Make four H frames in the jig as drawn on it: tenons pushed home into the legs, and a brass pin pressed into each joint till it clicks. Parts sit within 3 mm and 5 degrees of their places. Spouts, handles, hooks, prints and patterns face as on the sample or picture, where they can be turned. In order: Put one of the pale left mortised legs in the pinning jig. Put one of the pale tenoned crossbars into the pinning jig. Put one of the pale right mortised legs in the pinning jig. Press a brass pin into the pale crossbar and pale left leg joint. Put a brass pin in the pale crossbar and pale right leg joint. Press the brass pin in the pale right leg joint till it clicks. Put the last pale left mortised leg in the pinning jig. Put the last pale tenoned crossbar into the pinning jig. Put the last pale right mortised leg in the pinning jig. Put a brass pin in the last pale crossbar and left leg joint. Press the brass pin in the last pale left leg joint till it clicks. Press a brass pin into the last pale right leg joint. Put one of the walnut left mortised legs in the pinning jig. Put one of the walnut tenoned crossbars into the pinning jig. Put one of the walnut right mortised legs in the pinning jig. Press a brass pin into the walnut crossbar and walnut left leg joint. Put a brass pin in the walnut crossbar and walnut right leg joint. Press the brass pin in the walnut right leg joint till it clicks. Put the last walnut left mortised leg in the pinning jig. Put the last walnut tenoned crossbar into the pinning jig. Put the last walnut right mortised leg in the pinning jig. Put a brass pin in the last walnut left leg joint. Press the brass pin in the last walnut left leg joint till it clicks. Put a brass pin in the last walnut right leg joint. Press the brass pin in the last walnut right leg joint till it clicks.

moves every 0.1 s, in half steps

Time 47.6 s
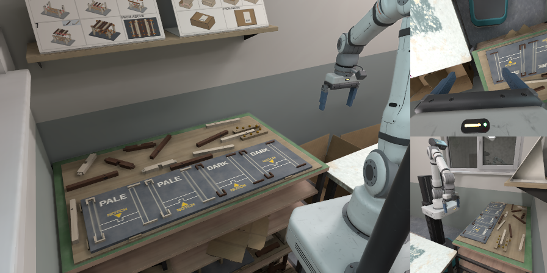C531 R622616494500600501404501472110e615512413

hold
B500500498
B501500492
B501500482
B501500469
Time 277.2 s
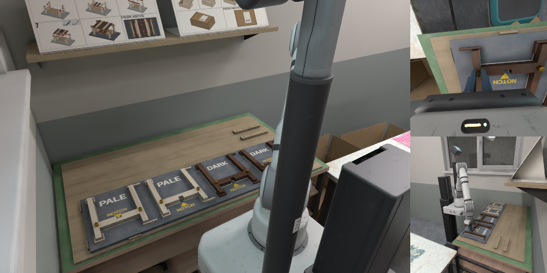C531 R589676501500600501411501454010e570545448

R500524500498500501500
hold
hold
hold
R499508498
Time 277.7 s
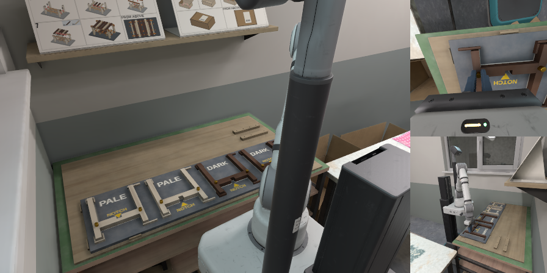C531 R589677502500600501411500454010e570546449

R497500497500500500510
R497500497500500500508
hold
hold
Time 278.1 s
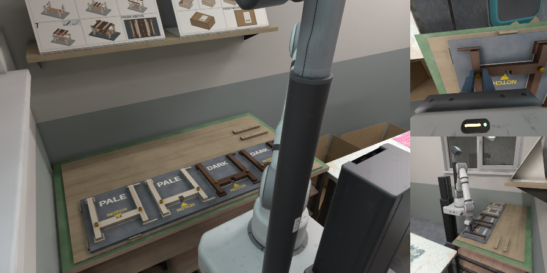C531 R588677501500600501411500454018e570545448

hold
hold
R500496500
R502482500
R504468501
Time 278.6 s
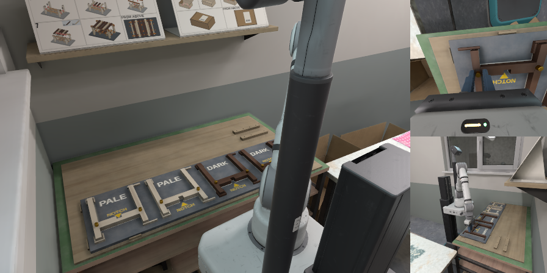C531 R589676501500600501411500454018e570544448

R513474507
R522490513
R518508512
R507516504
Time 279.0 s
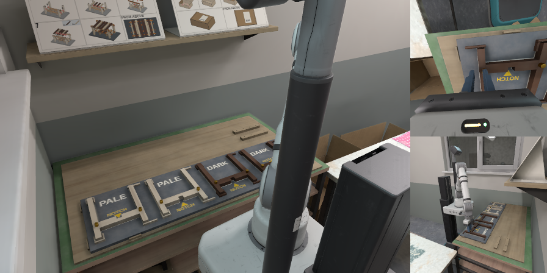C531 R592674503500600501411500454018e571544447

R500518500
R500522500
R500526500
R500526500
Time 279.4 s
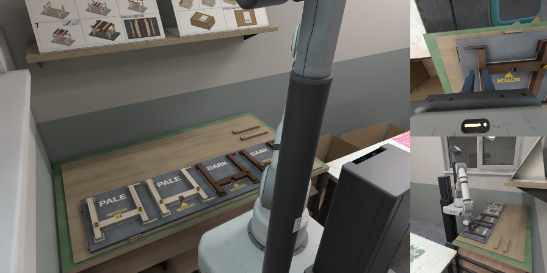C531 R592675503499600501411500454018e571545448

hold
hold
R500506500
R500492500
R500466500
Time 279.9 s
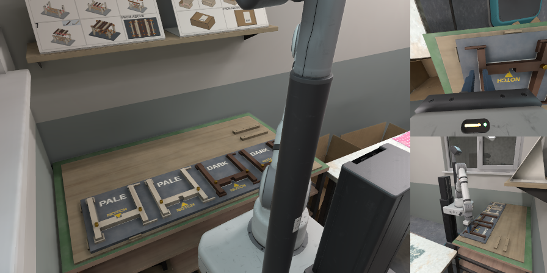C531 R592675503499600500411500454018e571545448

R500438500500500498532
R500420498
R500416500
R500418500
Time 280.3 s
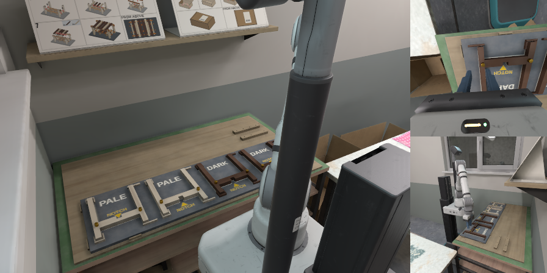C531 R592661503500600501411500454036e568538440

R500426500
R500444500
R500460500
R500480500
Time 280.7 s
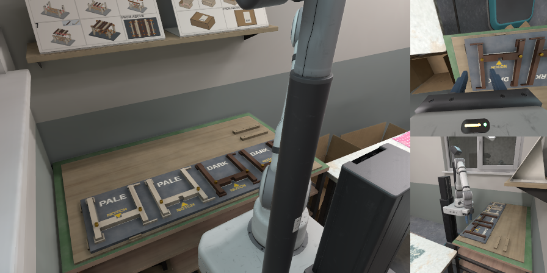C531 R592648503500600501411501454050e566534434

hold
hold
hold
hold
R491504494500500500460
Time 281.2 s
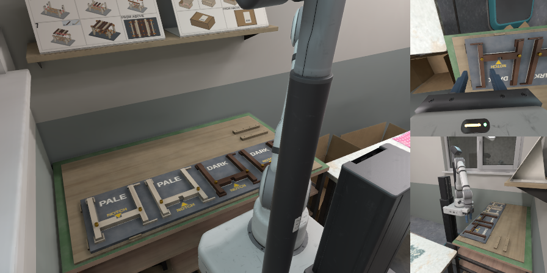C531 R592647503500600500411500454050e566534433

R476506486500500500460
R449512474500500500460
R423518460500500500460
R407524450500500500467
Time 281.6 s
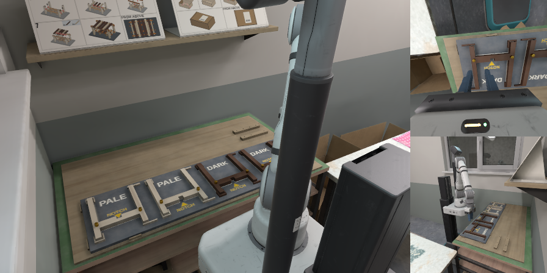C531 R583650498500600500411500454023e561532430

R400526446
R397526447
R397526447
R400526446
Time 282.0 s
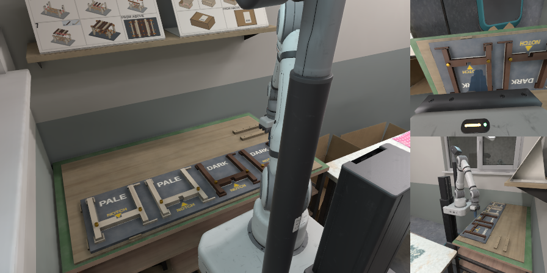C531 R564655489501600501411501454000e553529425

R400524446
R398524445
R398526445
R400526446
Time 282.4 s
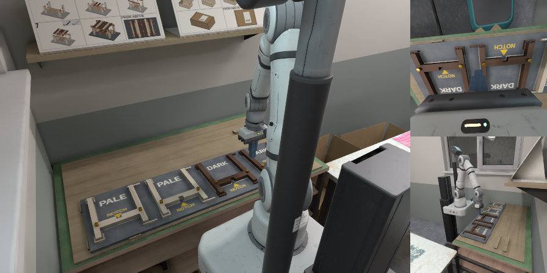C531 R541661476501600501411501454000e545527422

R399526448
R397526447
R397526447
R397526447
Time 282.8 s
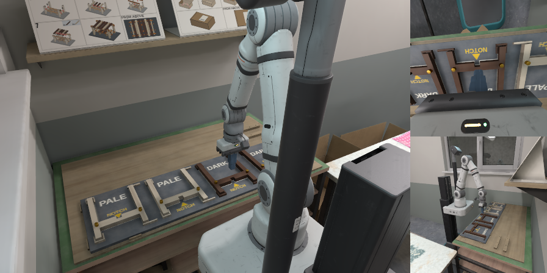C531 R523666467500600501411501454000e536528421

R399524448
R408524452
R423522460
R449518474
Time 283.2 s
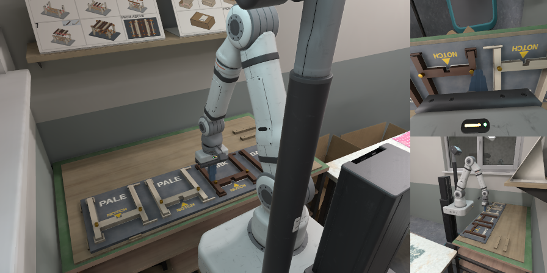C531 R504671457500600501411501454000e525530421

R470514487
R487508495
R494504499
hold
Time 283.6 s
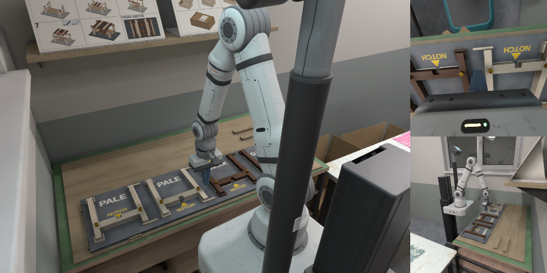C531 R498673454500600501411500454000e522531422

R500504500
R500518500
R498532500
R496538499
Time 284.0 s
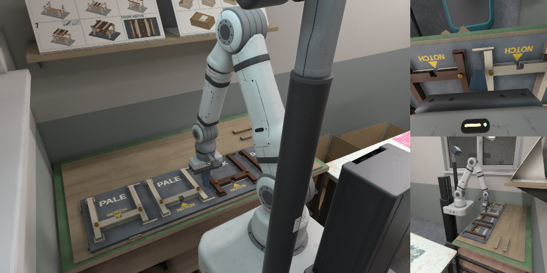C531 R498675454499600500411500454000e520533425

R495534497
R493522494
R489508495
R489500495
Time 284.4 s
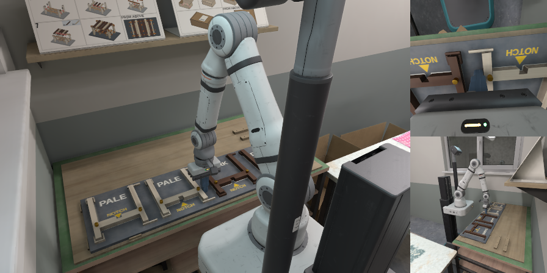C531 R496681453499600500411500454000e516536428

R493500496
hold
hold
R504498501
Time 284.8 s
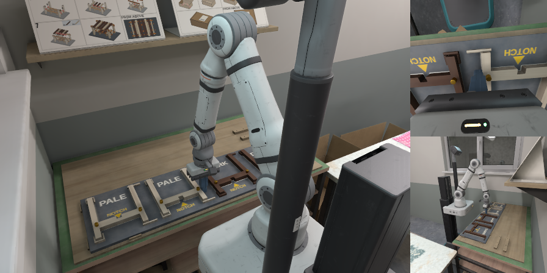C531 R496681453500600500411500454000e515536428

R509494504
R513480505
R511460505500500500540
R505434503502500500540
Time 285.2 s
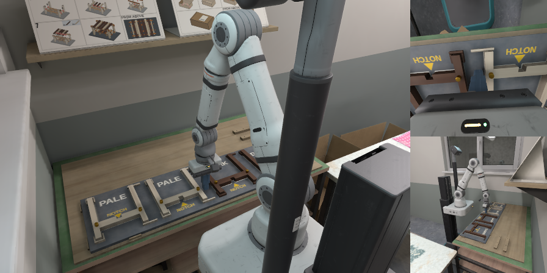C531 R498677454499600500411500454000e519533425

R503416503500500500540
R502404500500500500540
R500402500500500500536
R500408500
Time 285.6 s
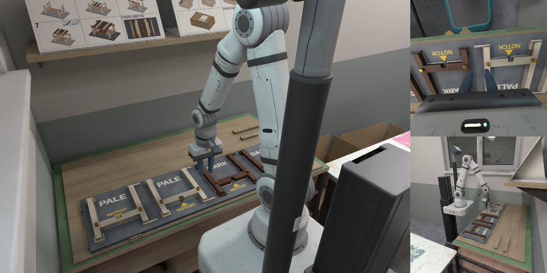C531 R498659454499600501411500454031e530525410

R500422500
R500446500
R500468500
hold
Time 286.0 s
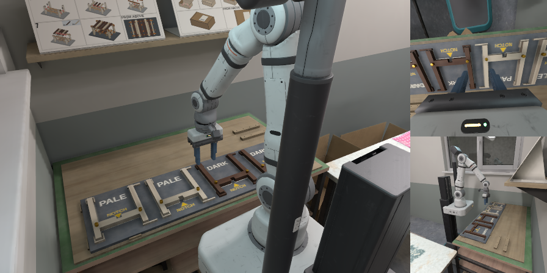C531 R498647454499600501411500454049e537522401

hold
R500500500
hold
hold
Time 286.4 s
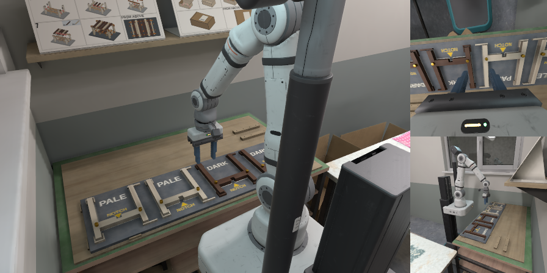C531 R498646454499600501411500454049e537522401

hold
hold
hold
hold
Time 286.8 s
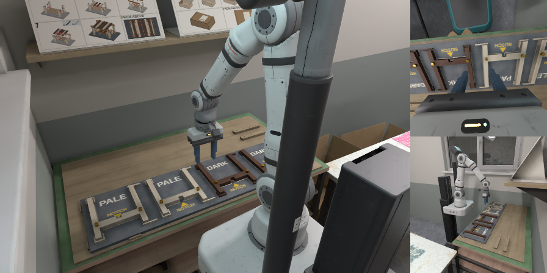C531 R498646454499600501411500454049e537522401

hold
hold
hold
hold
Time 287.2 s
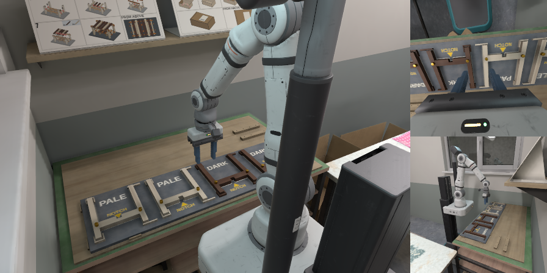C531 R498646454499600501411500454049e537522401

done
